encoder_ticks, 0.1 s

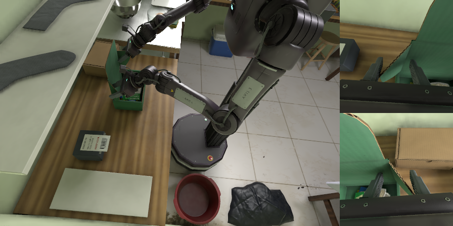R joints 27 33 -53 94 -9 -57 66, 603 -122 177, 69 1 -72, 2 -100 0, 55. L joints 12 22 -43 93 20 -47 30, 602 115 173, 80 -1 -60, -1 -100 0, 55. Torso joints 919. Base. Camera 395 626 824, -8 -53 -85, -100 -1 10
2358,2424,1441,3118,1950,1402,2804,55,2182,2299,1559,3109,2279,1517,2392,55,919,0,0,2048

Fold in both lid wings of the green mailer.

2359,2421,1400,3140,2007,1373,2802,15,2183,2290,1516,3120,2353,1498,2366,15,919,0,0,2048
